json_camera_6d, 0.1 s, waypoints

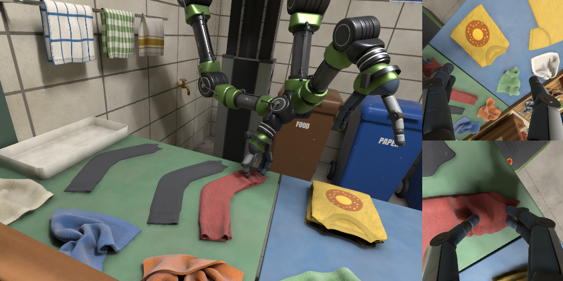R 156 112 850, -9 90 43, 84 -16 52, 46, tips 0 -32 145, 12 31 147, -12 31 147. L 370 -23 568, -1 96 28, 40 26 -88, 126, tips 0 75 145, 12 -74 147, -12 -74 147. Base. Camera 1273, 8 -90 -43
{"right": {"position": [0.156, 0.112, 0.850], "rotation": [-0.534, -0.404, 0.743, 0.841, -0.165, 0.515], "gripper": 0.046, "thumb": [0.000, -0.032, 0.145], "index": [0.012, 0.031, 0.147], "middle": [-0.012, 0.031, 0.147]}, "left": {"position": [0.370, -0.023, 0.568], "rotation": [0.918, -0.099, 0.383, 0.396, 0.262, -0.880], "gripper": 0.126, "thumb": [0.000, 0.075, 0.145], "index": [0.012, -0.074, 0.147], "middle": [-0.012, -0.074, 0.147]}, "base": [0.000, 0.000, 0.000]}

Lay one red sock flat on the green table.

{"right": {"position": [0.161, 0.107, 0.851], "rotation": [-0.534, -0.406, 0.742, 0.842, -0.171, 0.512], "gripper": 0.000, "thumb": [0.000, 0.002, 0.132], "index": [0.012, 0.003, 0.138], "middle": [-0.012, 0.003, 0.138]}, "left": {"position": [0.370, -0.023, 0.568], "rotation": [0.916, -0.103, 0.388, 0.401, 0.258, -0.879], "gripper": 0.126, "thumb": [0.000, 0.075, 0.145], "index": [0.012, -0.074, 0.147], "middle": [-0.012, -0.074, 0.147]}, "base": [0.000, 0.000, 0.000]}
